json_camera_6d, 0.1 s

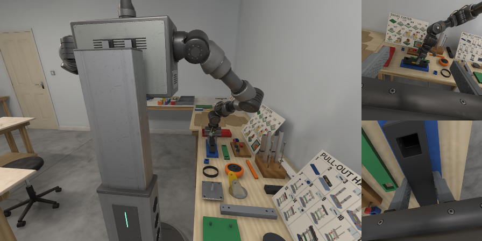R 226 154 1159, 5 83 56, -99 -2 12, 40. L -213 -210 1126, 98 17 -8, -13 33 -94, 110. Base. Camera 1353, -2 -94 -33
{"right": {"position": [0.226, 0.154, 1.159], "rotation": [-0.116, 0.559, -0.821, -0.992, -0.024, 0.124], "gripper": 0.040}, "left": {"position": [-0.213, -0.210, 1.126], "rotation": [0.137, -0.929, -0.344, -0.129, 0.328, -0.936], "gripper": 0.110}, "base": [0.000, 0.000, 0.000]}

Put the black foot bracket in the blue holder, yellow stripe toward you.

{"right": {"position": [0.226, 0.160, 1.162], "rotation": [-0.115, 0.562, -0.819, -0.992, -0.024, 0.123], "gripper": 0.030}, "left": {"position": [-0.213, -0.210, 1.125], "rotation": [0.136, -0.929, -0.344, -0.129, 0.328, -0.936], "gripper": 0.110}, "base": [0.000, 0.000, 0.000]}
